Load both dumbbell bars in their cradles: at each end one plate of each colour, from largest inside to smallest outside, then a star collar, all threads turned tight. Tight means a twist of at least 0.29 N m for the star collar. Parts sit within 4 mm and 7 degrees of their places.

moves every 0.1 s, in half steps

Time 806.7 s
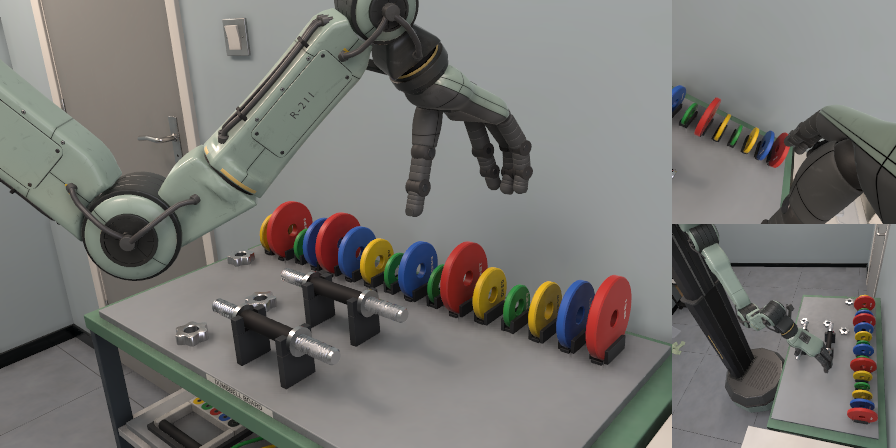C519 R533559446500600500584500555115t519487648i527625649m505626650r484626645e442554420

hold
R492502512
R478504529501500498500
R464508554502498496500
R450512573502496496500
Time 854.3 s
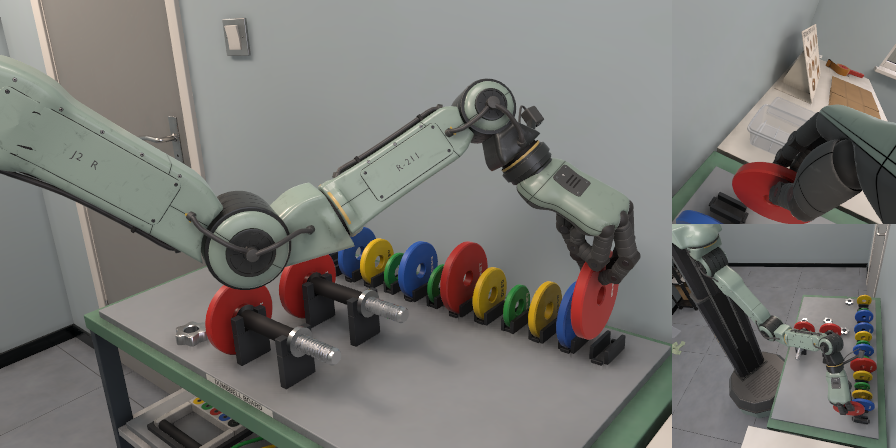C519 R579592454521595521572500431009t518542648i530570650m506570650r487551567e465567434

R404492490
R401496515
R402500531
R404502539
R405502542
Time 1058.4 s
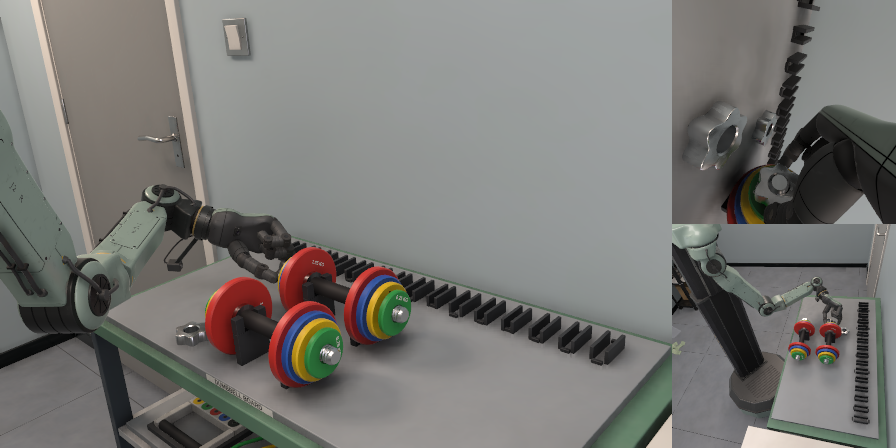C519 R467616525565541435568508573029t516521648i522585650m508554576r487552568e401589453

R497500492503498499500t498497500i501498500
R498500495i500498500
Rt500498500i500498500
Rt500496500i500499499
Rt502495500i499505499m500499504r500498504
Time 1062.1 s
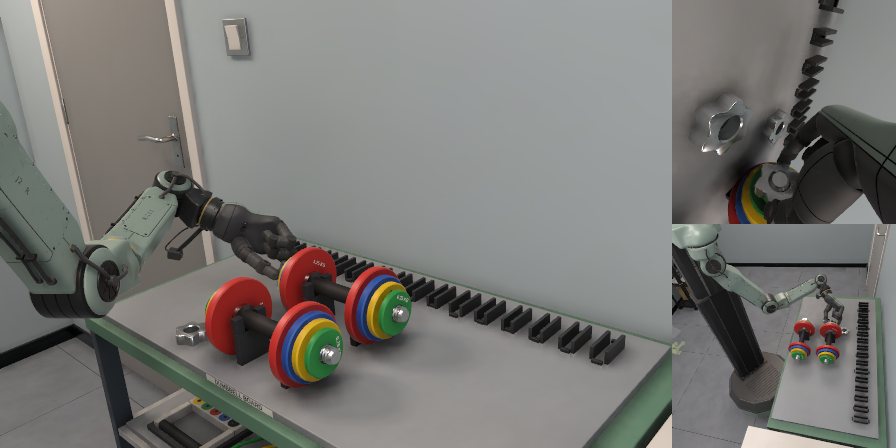C519 R467616524558539429567527570026t517524648i525586651m508552578r487549570e403586459

R507508508524496479500
R507508508528496476500t511543486i502461484m500502499r499501498
R507508508529494474500
R506506505530494472500t515545487i502464486m500501499r500502499
R504506504530494472500
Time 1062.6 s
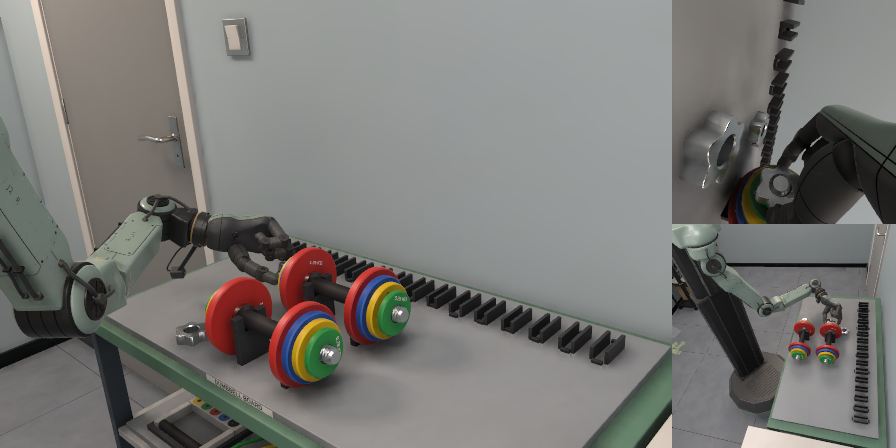C519 R468616525568540439569491571028t512521648i525582650m508554576r486551567e400589452

R504506504530494472500t517546486i503465486
R504508504527492473500
R506510505522492478500t512544487i499463484
R506510505517494484500
R508508506
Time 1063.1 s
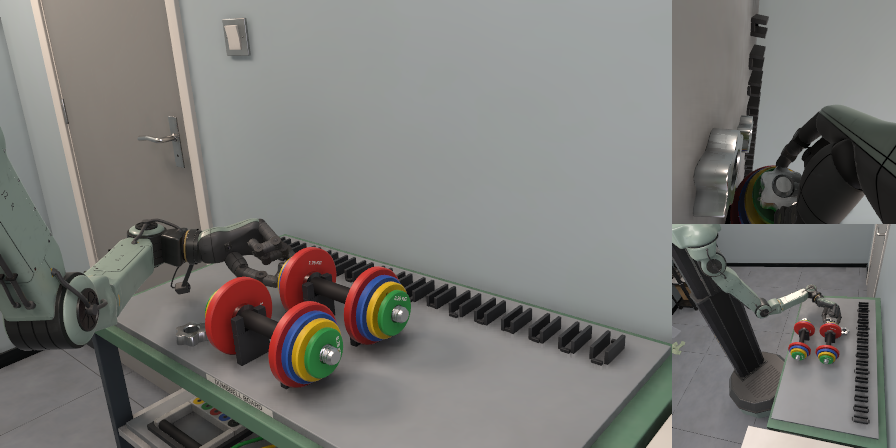C519 R467617525575538446565467568026t503522646i524581650m508554576r487552567e398591448

hold
hold
R502496496504494497500t516533494i502472490
R495494488t505511500i500490498
R495494488t499499500i499499500
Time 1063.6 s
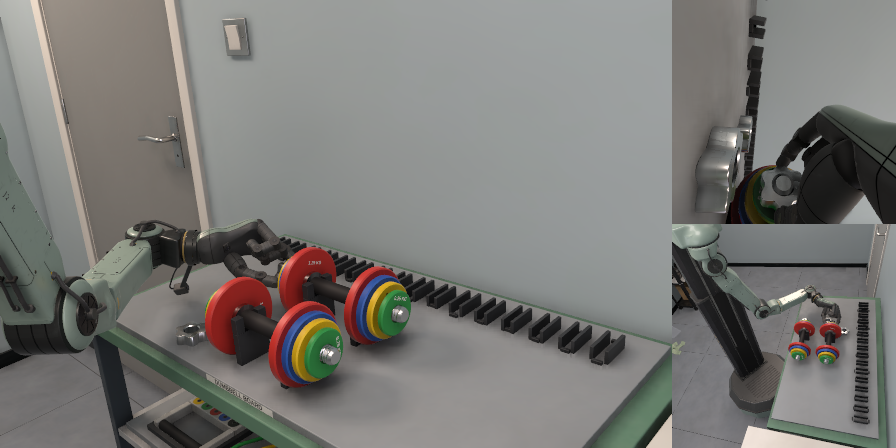C519 R467617525576538447565466568026t504523646i525584651m508554576r487552567e398592446

Ri499499500
R499494493502498496500t499497500i499498499
Rt499497500
Rt499495500i499498499
R499500497500500500500t504492501i498503499m500499504r500498504
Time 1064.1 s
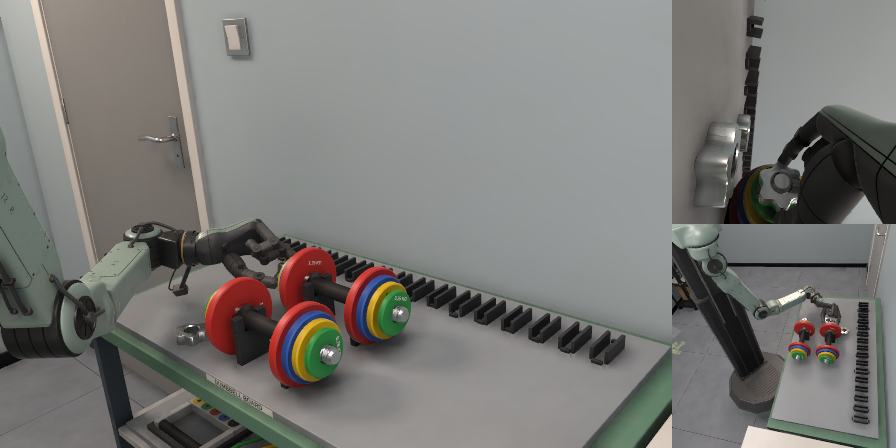C519 R467616524577538448563465569033t503519646i524588651m508554576r487552567e398592445

R499498497496500504500t511491502i497508499m500499507r500497507
R501498498487500512500t514492502i497512499m500501508r500497509
R502498501482500518500t510498501i495511498m500500507r500499507
R501500503477500524500t505502500i497504499m500500506r500500505
R502500505473500527500t502503500i499499500m500499505r500500503
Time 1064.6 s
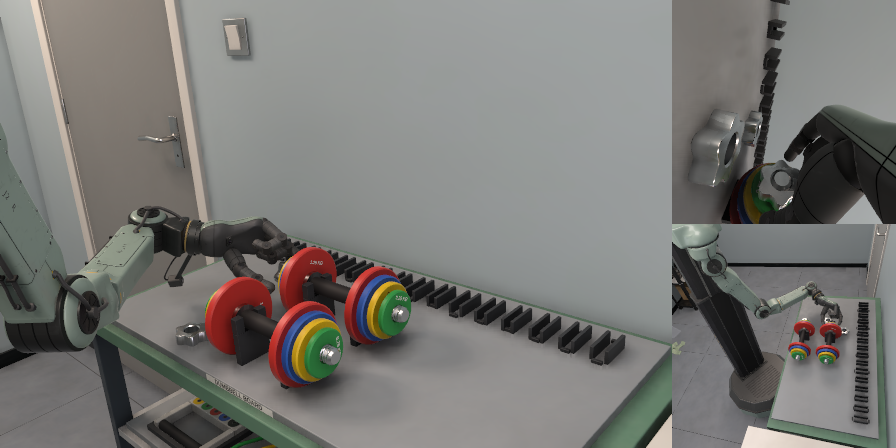C519 R467616524571540442567487573045t518512648i519601649m508553587r487549578e398592447

R503498504473500527500
R502498501473500527500i501498501r500500501
R501500503473500527500t501501500m500500501r500500501
R503500504473500527500
R503500504473500527500
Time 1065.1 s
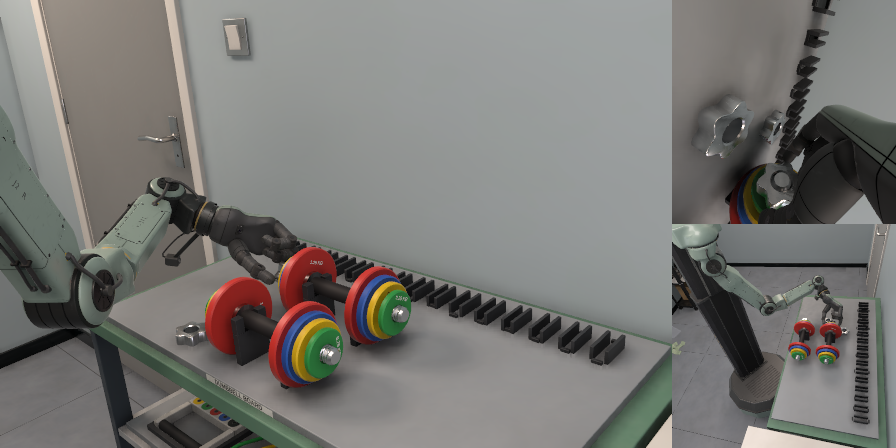C519 R467616524561540431566524572042t519514648i520598650m508553590r487549580e402588455

R501500503475500528500
R501500503475500528500
R504500502473500527500
R504500502473500527500
R501502503473502527500
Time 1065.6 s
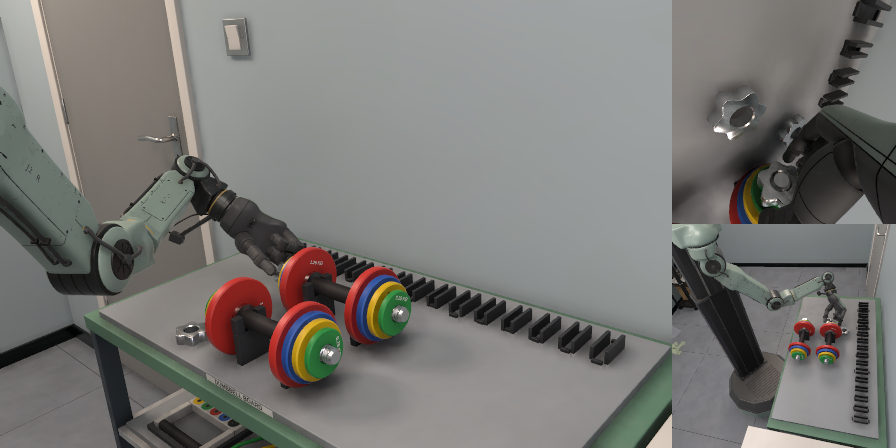C519 R467616524551534421555557561042t519514648i520598650m508553590r487549580e406581466

R501502503473502527500
R501500503475500528500
R502502501475500528500
R504502502476500526500
R503502504477500524500
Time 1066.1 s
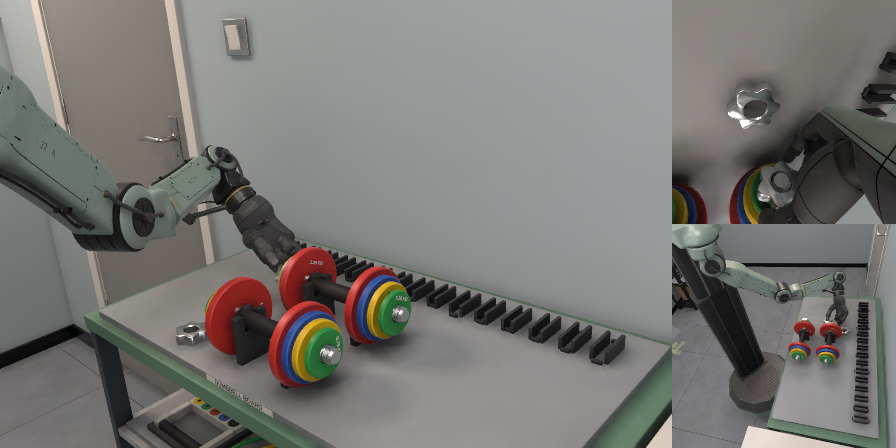C519 R467616525544525413537582542042t519514648i520598650m508553590r487549580e413570479

R501502503481502520500
R500500500488502514500
hold
hold
hold
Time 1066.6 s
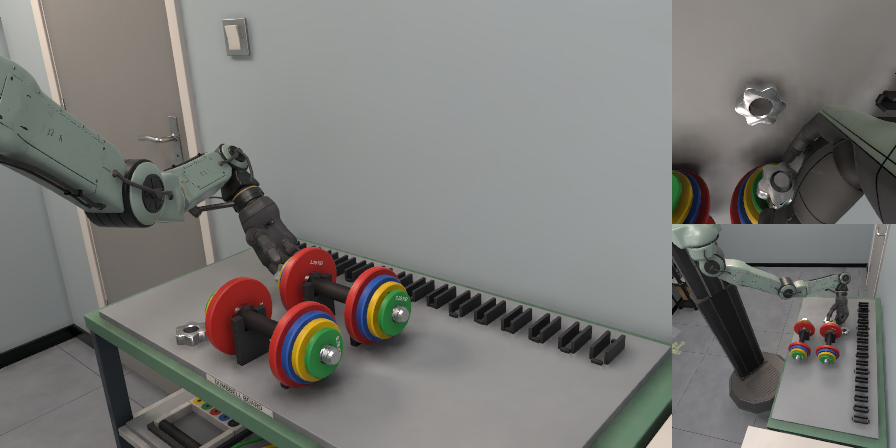C519 R467616525541521411531588535042t519514648i520598650m508553590r487549580e416563484

Rt500504500i500497500
Rt500505500i500495500
Rt500505500i500495500
R500500500t500504500i500495500
Rt500504500i500495500
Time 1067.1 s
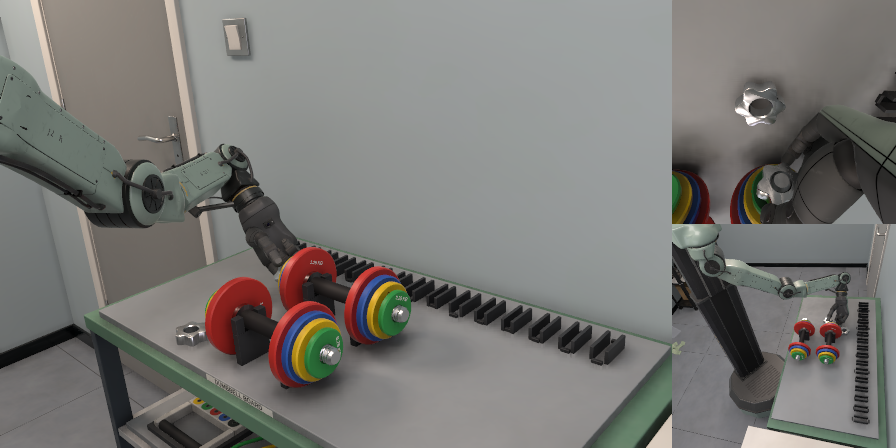C519 R467616525541522411531588535033t519520648i520592650m508553590r487549580e416563484

Ri500495500
Rt500503500i500495500
Rt500499500i500499500
Rt501514498i502485497m500500498r500500498
Rt503530493i504471492m500499496r500500496
Rt504541488i506460486
Rm500500496r500500496
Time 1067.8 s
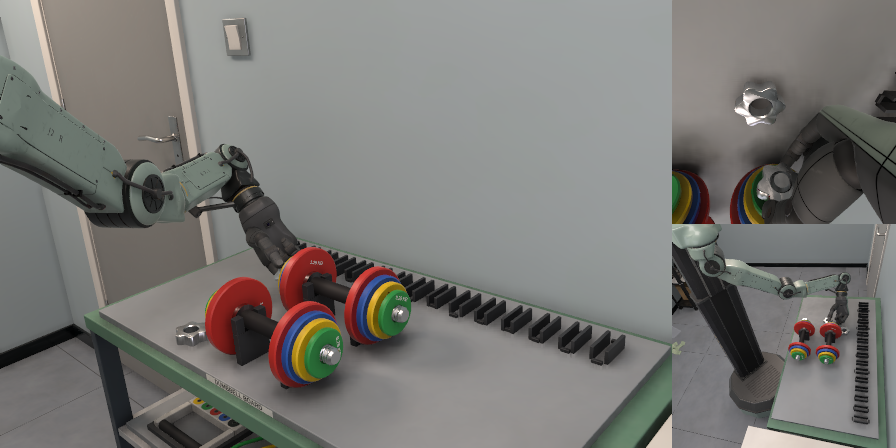C519 R467616525541521411531588535027t519524648i520588650m508552587r487549577e416563484

Rt504541487i507459486m500500496r500500497
Rm500500496r500500497
Rm500500496r500501497
R499504502
R501506503m500500496r500501497
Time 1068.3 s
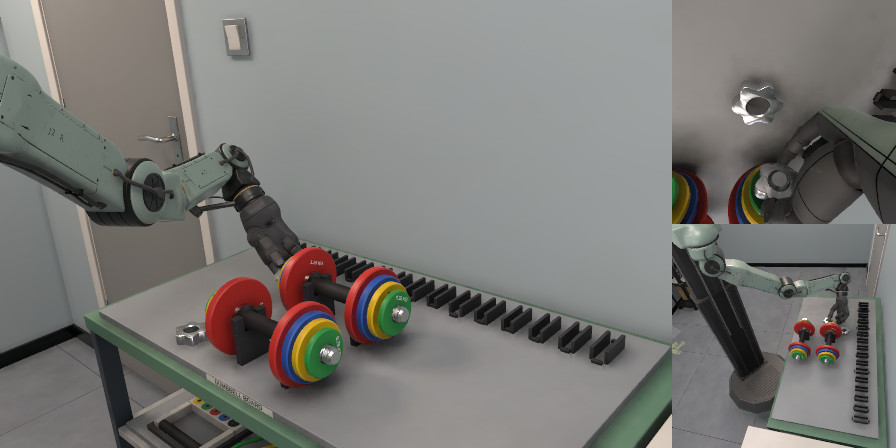C519 R468616525541521411532588536027t521524648i526587650m508552580r487550572e416562485

R502508505
R504510506503498499500m500501497r500501497
R507510508510498494500
R504510509515498488500t503543486i500463485m500502498r500501498
R504508506518498487500
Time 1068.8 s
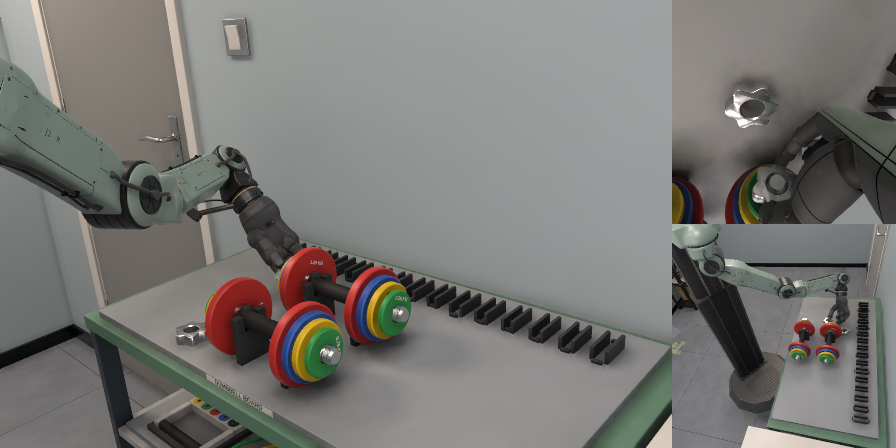C519 R468617526542523412536585539029t521520649i527583650m508553577r487551568e415564483

R504506506520498488500i499466486r500501499
R505506507519498485500
R505506507520498483500t508546487
R508502506522498484500i504468488
R508502506522496484500
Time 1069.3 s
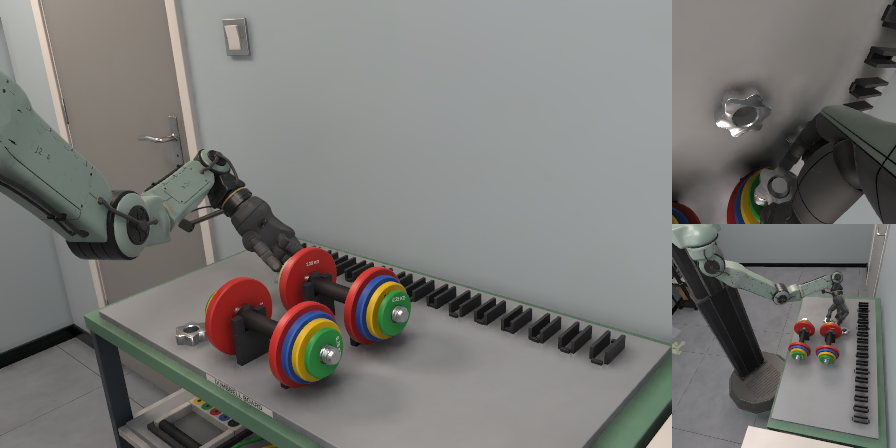C519 R468617526546530416548570552031t521518649i520581649m508554575r487552567e411573476

R504504504520498483500
R504504504518498482500
R506504505521498481500
R507504504521496481500t511548486
R507504504521496481500
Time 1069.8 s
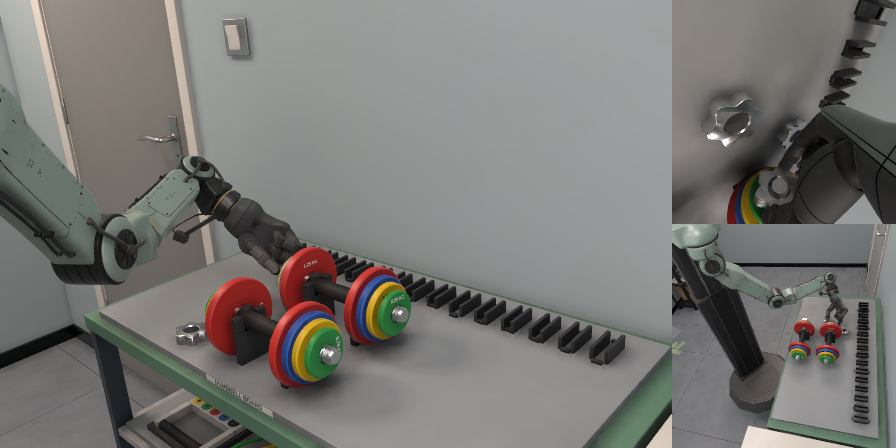C519 R468617526551535421558554561031t516518649i521581649m508554575r487552567e407579469

R506504505518496487500
hold
Rt508548486i505470489
hold
hold
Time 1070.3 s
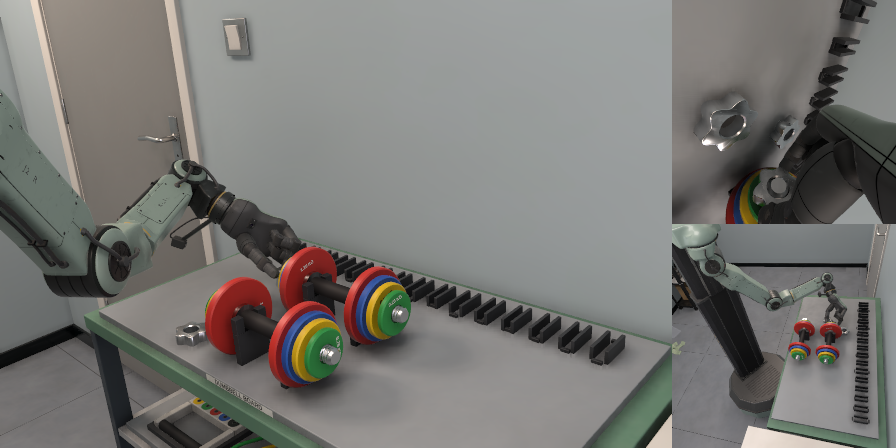C519 R468617526554537424560546565031t521517649i520581649m508554575r487552567e406581466

R505508503509498491500
R504508502517498484500
R504508502520498483500
R505506503521498481500
R505506503521498481500
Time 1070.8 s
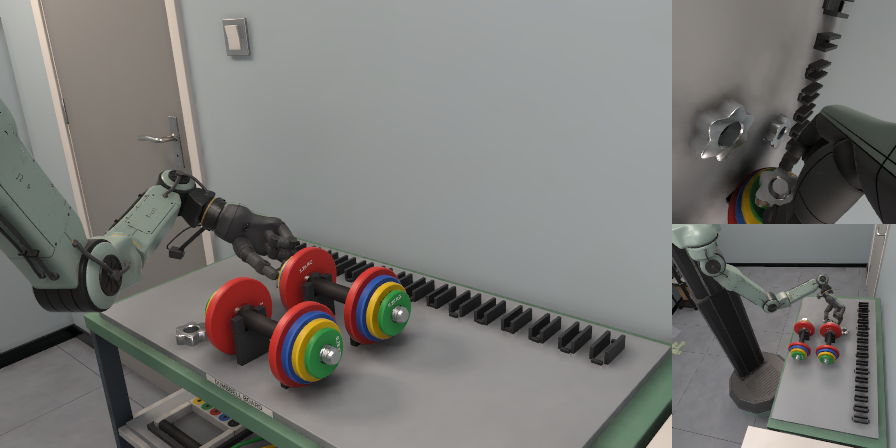C519 R468617526558539428565530569031t516518648i520581649m508554575r487552567e404584461

R505506503521496481500
R505506503522496479500t513548486
R505508503522496479500
R505510503521496481500
R504510502520496483500t505547486i506466486
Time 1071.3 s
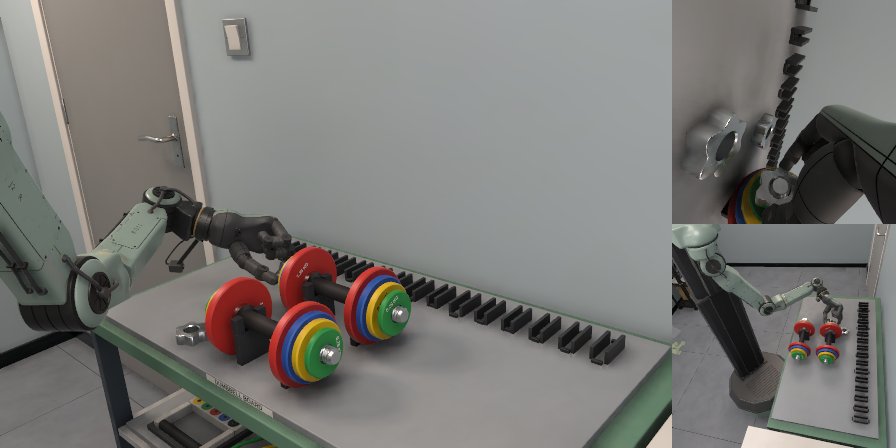C519 R468616526565541436568506573031t517518649i520581649m508554575r487552567e401588455

R504510502519498480500
R506510501519498480500
R506508501521496481500t513546487
R504506500521494481500
R506506501t518546488
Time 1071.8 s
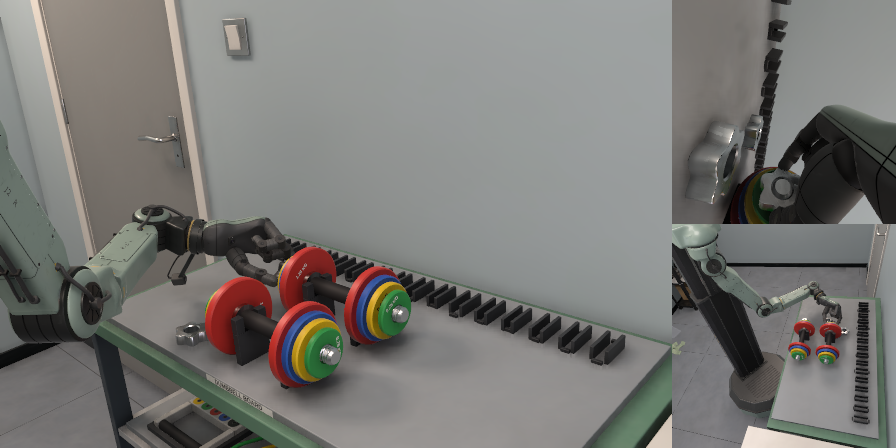C519 R467617526571540442568482571030t508519647i521581650m508554575r487552567e399590451

hold
Rt519546488
R507508504504494497500
Rt520546487
hold
Rt517536493i503474491
Rt506512500i501491498
Rt500499500i500501500
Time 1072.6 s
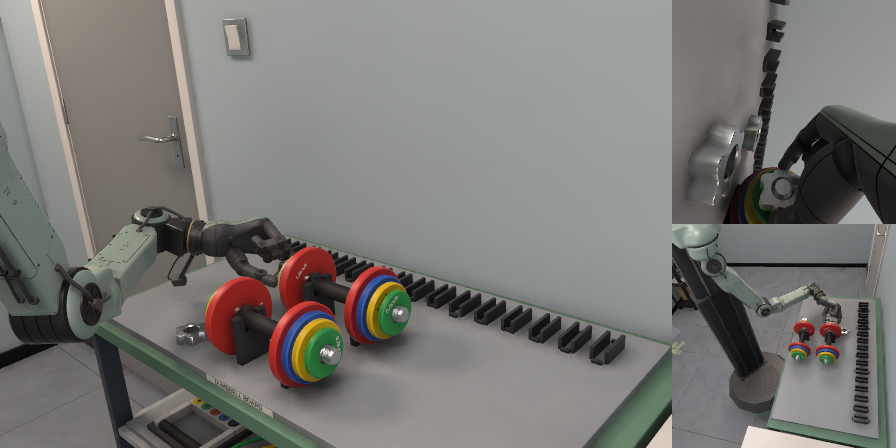C519 R467617526571540442568482571031t508517648i521581650m508554575r487552567e399590450

hold
Rt501501500i500502500
Rt502502500
Rt503501500i500503500
Rt507500500i499508500m500499504r500499504
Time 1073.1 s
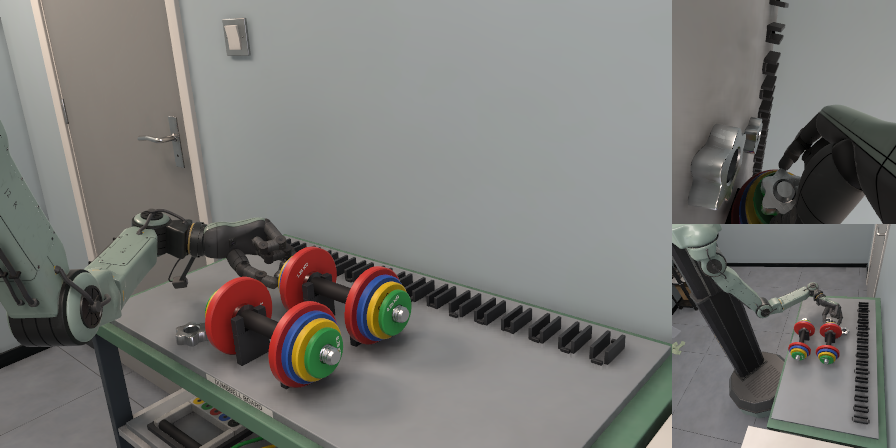C519 R468617526573540444566481572037t506513647i521584650m508554575r487552567e399591449

Rt512499501i499512500m500498508r500497507
R503502499t515498502i499513500m500498509r500497509
Rt514500502i499508500m500499508r500498508
Rt510501501i499504500m500500506
R497498501t500502500r500500503
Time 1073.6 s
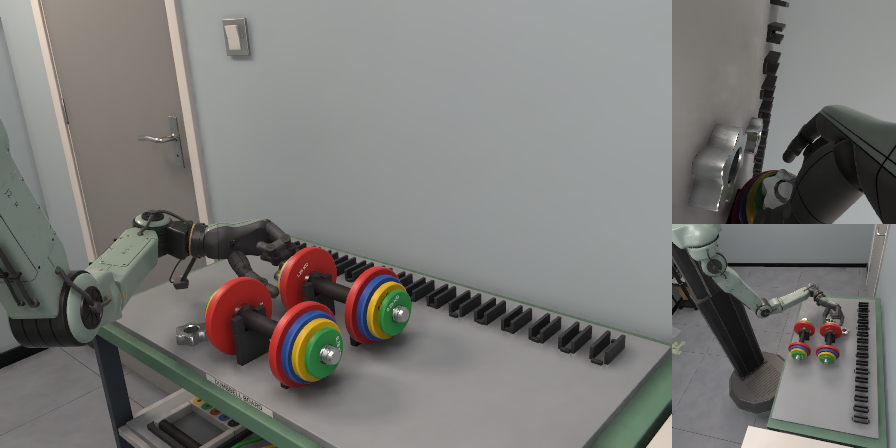C519 R468618526573540444566480572045t525511649i520598650m508552588r487548578e399591449

R481486502t496502500m500501502
R465470507t495502500m500500501
R461442520502500501500
R469416531503502504500
R492398525508502515500
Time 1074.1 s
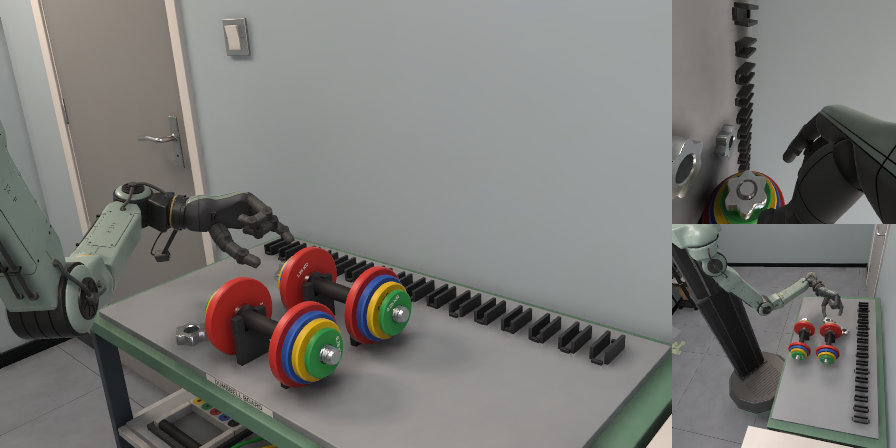C519 R460603531572543445567481572043t520513649i520599650m508552589r487548579e397589452

R517392515516502526500
R539400515520502530500
R555418521520502530500
R565466526520502530500
R568520525520502530500
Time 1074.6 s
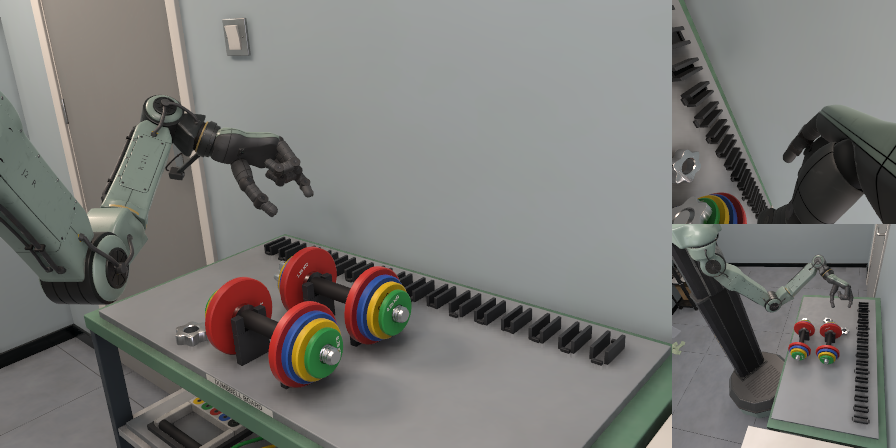C519 R471585536556569454572487568043t520513649i519599650m508552589r487548579e405583463

R552564517520502530500
R530592506521502529500
R512604499520500528500
R504600497519500525500
R502580496515500519500
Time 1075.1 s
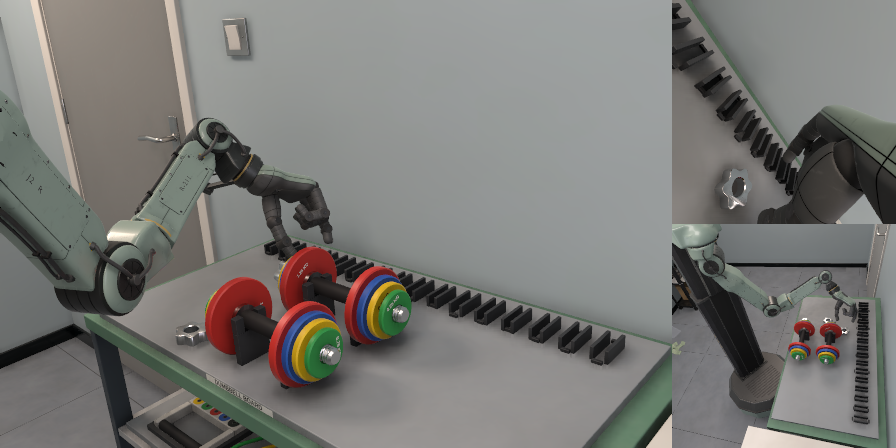C519 R478610539532589468576497565043t520513649i519599650m508552589r487548579e412584459

R502556496510500512500
R501528498
R499510497
R498502499
hold
R500502500
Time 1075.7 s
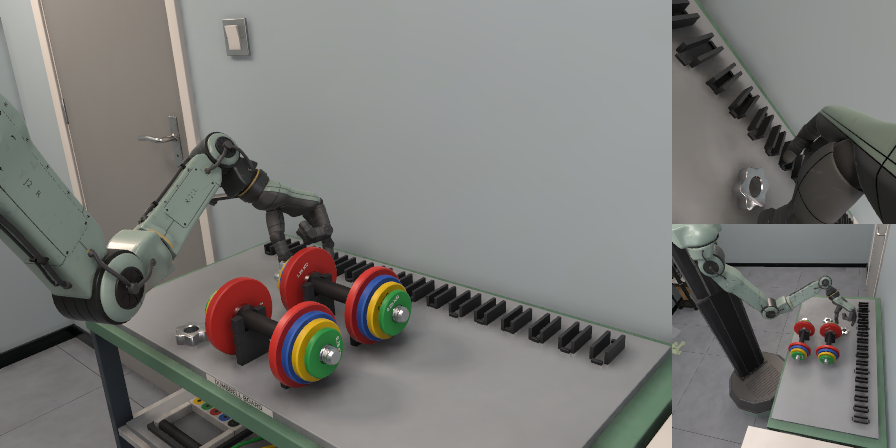C519 R478616539529591471576497565043t520513649i519599650m508552589r487548579e412586455

R501516498
R502532496500498500500
R502542496500496500500
R502544496
R504540497502498501500
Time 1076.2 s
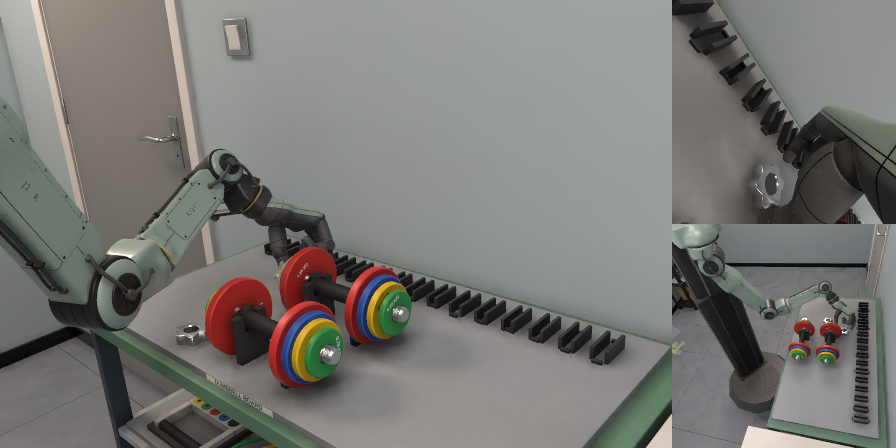C519 R478624538529591471574497567043t520513649i519599650m508552589r487548579e412587453

R504530497
R502516496
hold
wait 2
Rt500502500i500498500
Rt500505500i500495500
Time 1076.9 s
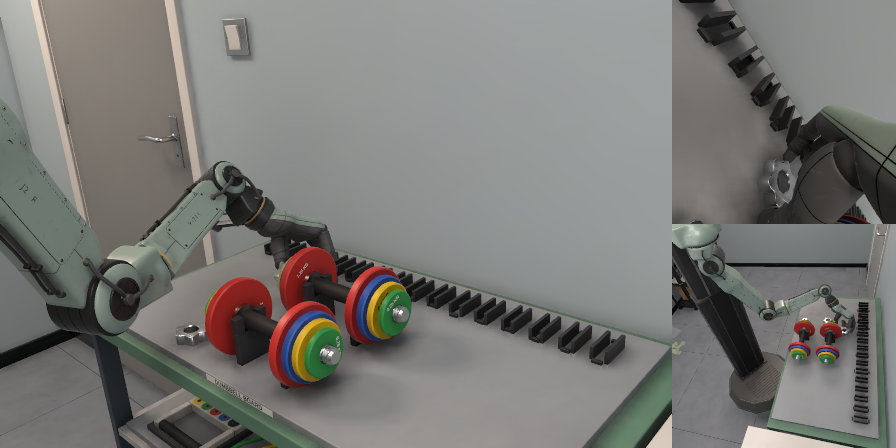C519 R479628538529591472574497567043t520513649i519598650m508552589r487548579e412588451

Rt500509500i500491500
Rt500511500i500490500
Rt500511500i500489500
Rt500510500i500501500
Rt501505499i501493499
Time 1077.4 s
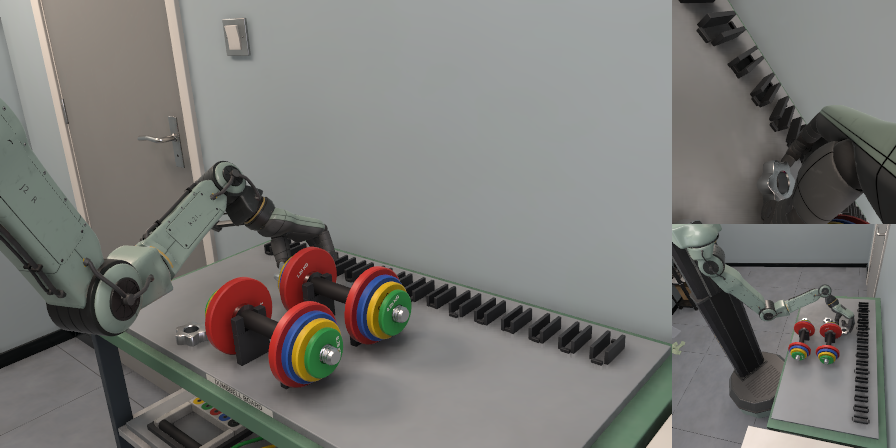C519 R479628538529591472574497567029t519523649i519590650m508552589r487548579e412588452

Rt502520495i504477495m500500497r500500497
Rt503533489i506461488m500500496r500500496
Rt503538487i506459486
Rt503541486i506458485m500500496r500500497
Rm500500496r500500497
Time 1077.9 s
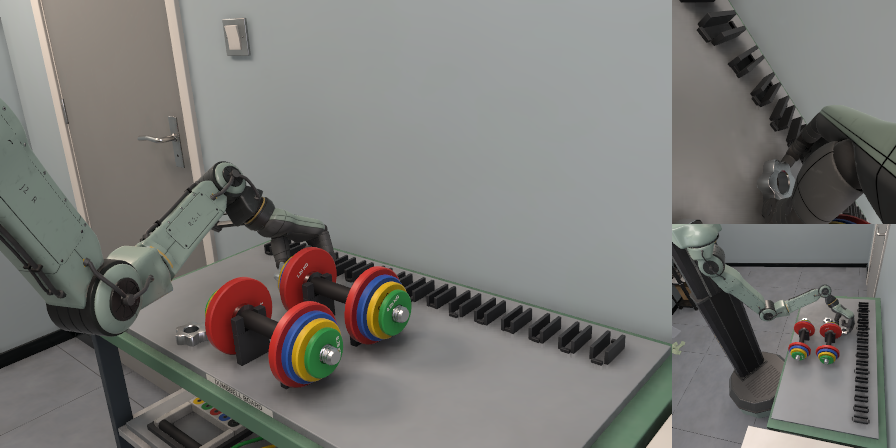C519 R479628538529591472574497567026t520525648i522588650m508552585r487548575e412588451

Rm500500496r500500497
Rt509539487i490459484m500500496r500501497
Rt517538488i486460484m500500496r500501497
Rt521538487i488460483r500501497
Rt520540487i496459484m500501497r500501497
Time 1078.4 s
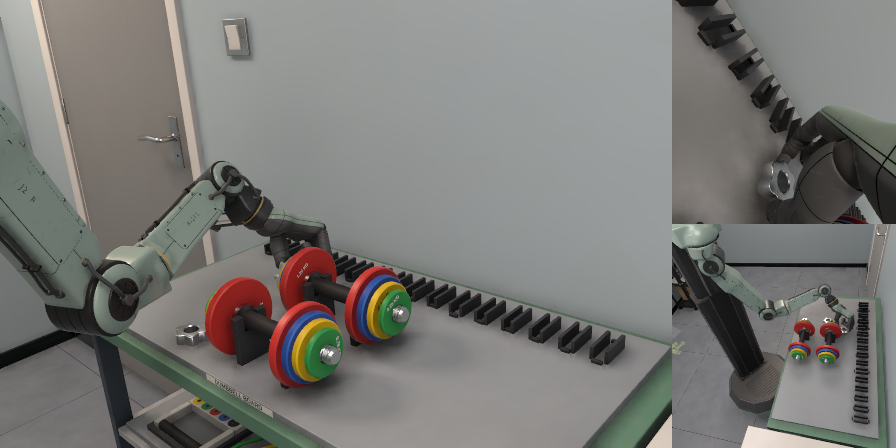C519 R478628538529591472574497567026t518524649i523587650m508552578r487549570e411588451

R503498499i503461486
R504492506
R504480513t506543485i500460484m500501499r500502499
R510456521504500502500
R517434520509498504500t501542486i504461486
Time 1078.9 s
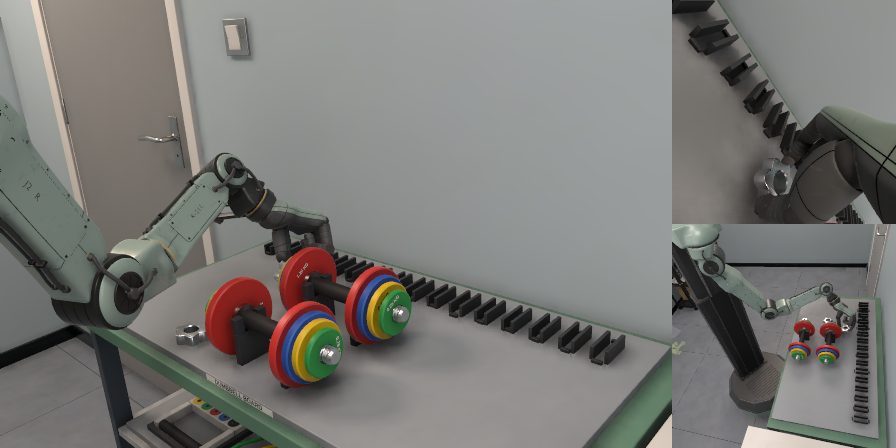C519 R480625540529592472574497567027t529524649i519586650m508554576r487551568e413587454

R522418496517494511500
R525416468525492517500
R524416456529492517500t499542486i502460485
R525418454530492520500
R526426453530492520500
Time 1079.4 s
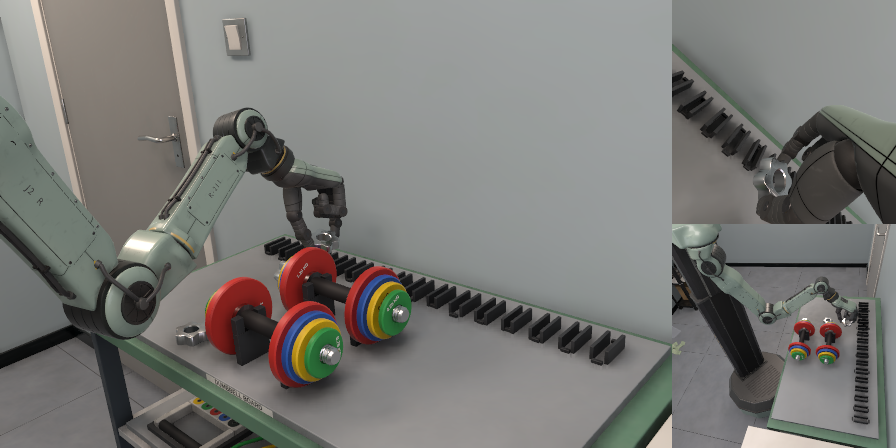C519 R485604536518598493570492571027t526524649i526587650m508554576r487552567e419588448

R529436447529492519500
R534446441529492519500
R537456436530492520500
R540472429530492520500
R542482425529492519500
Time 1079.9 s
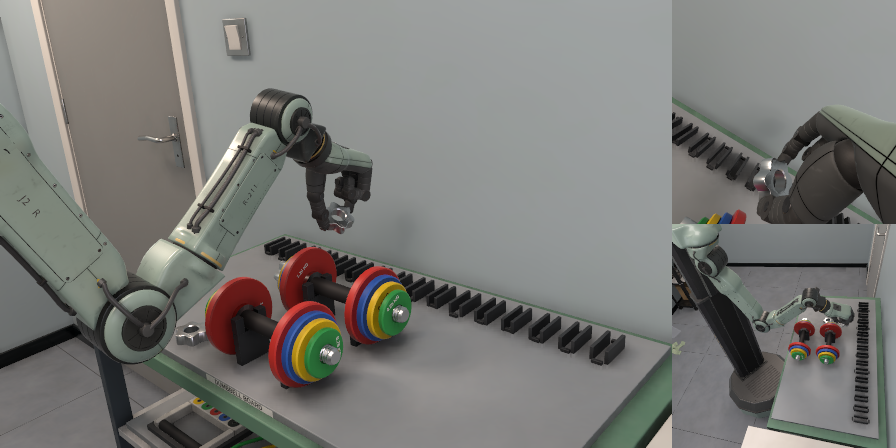C519 R495588520497597525566483573027t526524649i525587650m508554576r487552567e427590436

R545490420529492519500
R547498416530492520500
R549504417530492520500
R549504417529492519500
R548508419529492519500
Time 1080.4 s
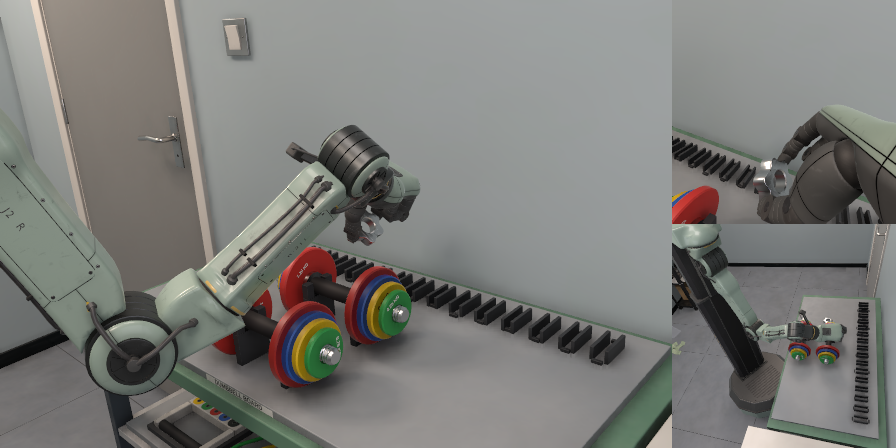C519 R507587498478584550564474572027t525524649i525587650m508554576r487552567e433591422

R545514424529492519500
R541524427529492519500
R539534432529492519500
R536542442527494518500
R530546450523494516500
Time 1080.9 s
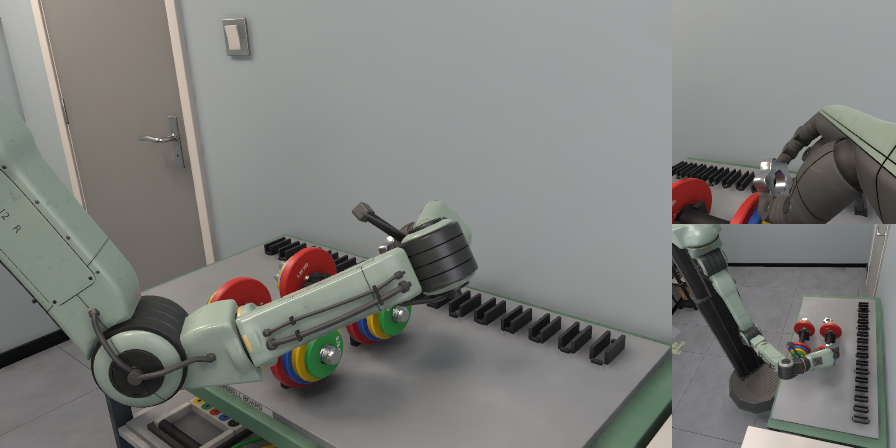C519 R518594480460562568564466569027t525524649i525587650m508554576r487552567e440588412

R523544458521494513500
R520542465519496512500
R517542471517496511500
R515542474515496510500
R509544482512496508500
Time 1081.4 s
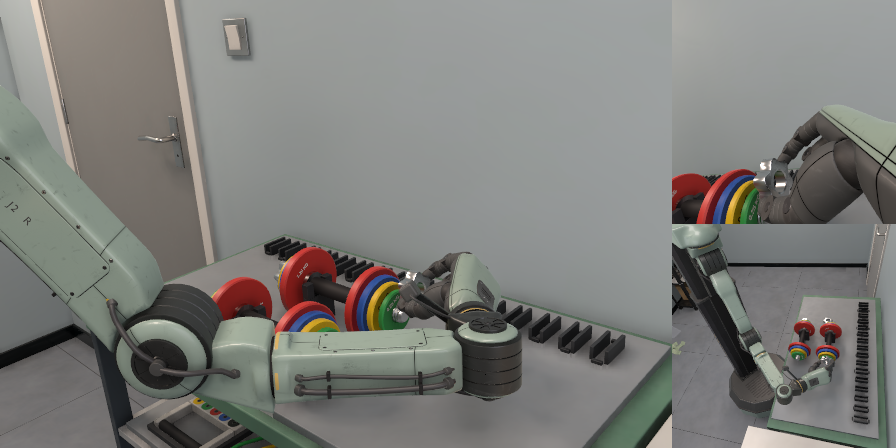C519 R523606470451543576565461565027t525524649i525587650m508554576r487552567e450583408

R503546490510496507500
R494542499506498505500
R487536509
R487524512500500500500
hold
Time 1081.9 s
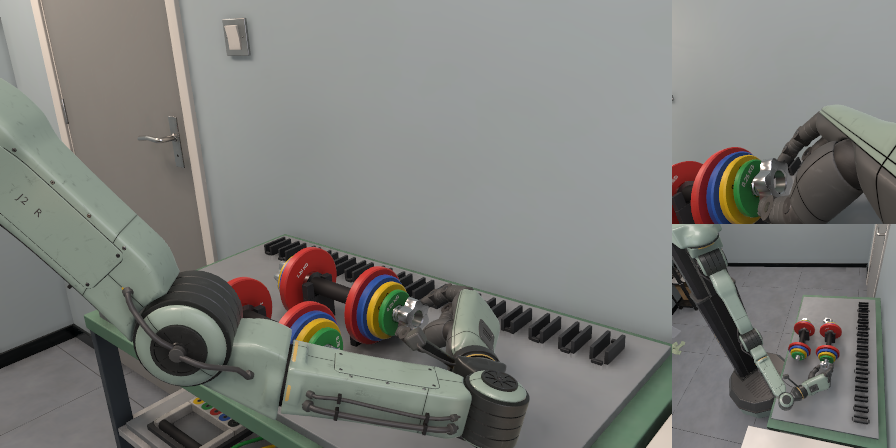C519 R522616471448536577566460564027t525524649i525587650m508554576r487552567e455580408

hold
hold
hold
R496502509
R493504514
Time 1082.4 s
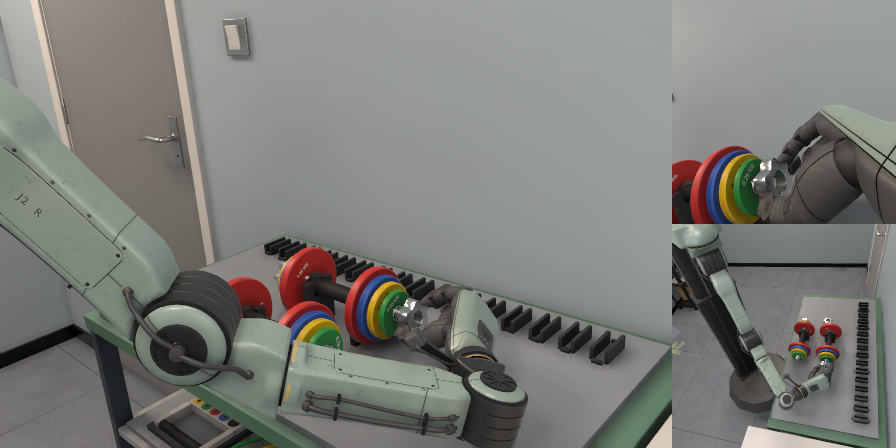C519 R522616471448536577566460564027t525524649i525587650m508554576r487552567e454580408

R493502514499500502500
R495500511496500504500
R495502511490500511500
R495502511483500516500
R496502512478500522500t506542486
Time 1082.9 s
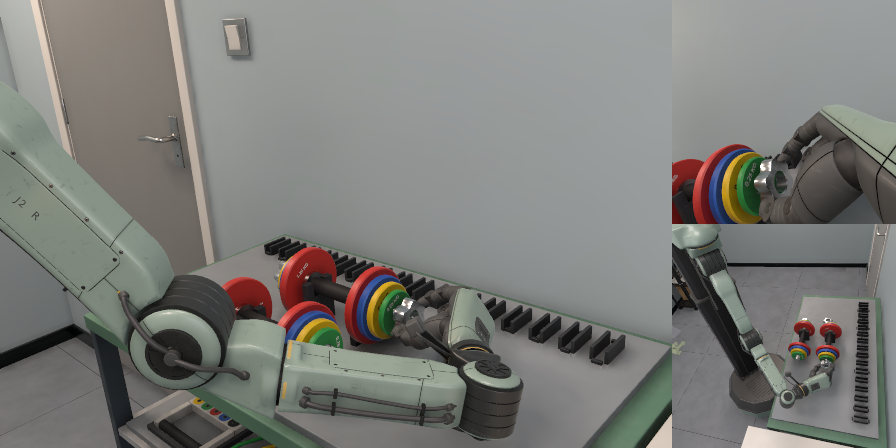C519 R520616472445538574568470567027t523524649i525587650m508554576r487552567e452581409

R496502512474500525500
R496502512471500526500
R496504512470500528500
R495504511472502529500
R495504511473502527500
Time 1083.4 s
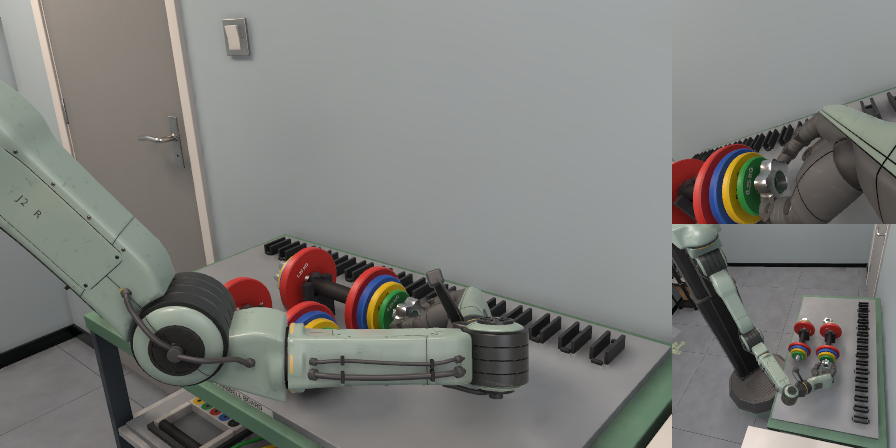C519 R520616472435541564572505570027t523524649i525587650m508554576r487552567e453581411

R495504511471500526500
R495504511471500526500t507542486
R495504511475500523500
R496506509479500519500
R501504503487500512500
